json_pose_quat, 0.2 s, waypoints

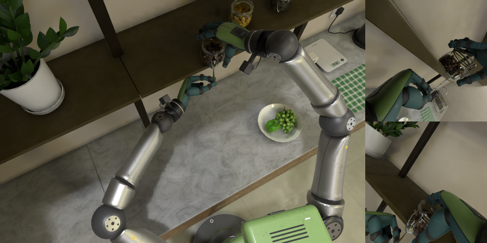R 618 -69 1571, 39 26 -89, 80 38 46, 96, tips 15 -12 123, 21 105 124, 4 106 125, -12 107 122, -27 101 104. L 584 -59 1450, -18 -98 2, -98 19 3, 0, tips 15 -39 124, 24 -52 126, 6 -52 124, -10 -43 56, -22 -42 51. Camera 148 190 2173, 42 -12 -90, -38 -93 -5
{"right": {"position": [0.618, -0.069, 1.571], "rotation": [0.098, 0.513, 0.825, 0.217], "gripper": 0.096, "thumb": [0.015, -0.012, 0.123], "index": [0.021, 0.105, 0.124], "middle": [0.004, 0.106, 0.125], "ring": [-0.012, 0.107, 0.122], "little": [-0.027, 0.101, 0.104]}, "left": {"position": [0.584, -0.059, 1.450], "rotation": [0.557, 0.455, -0.532, 0.448], "gripper": 0.000, "thumb": [0.015, -0.039, 0.124], "index": [0.024, -0.052, 0.126], "middle": [0.006, -0.052, 0.124], "ring": [-0.010, -0.043, 0.056], "little": [-0.022, -0.042, 0.051]}}

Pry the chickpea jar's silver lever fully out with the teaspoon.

{"right": {"index": [0.021, 0.106, 0.125], "ring": [-0.012, 0.106, 0.122], "little": [-0.028, 0.104, 0.103]}, "left": {"position": [0.568, -0.054, 1.453], "rotation": [0.580, 0.495, -0.503, 0.406], "thumb": [0.014, -0.055, 0.118], "index": [0.022, -0.044, 0.123], "middle": [0.005, -0.045, 0.120], "ring": [-0.010, -0.043, 0.055], "little": [-0.021, -0.041, 0.051]}}
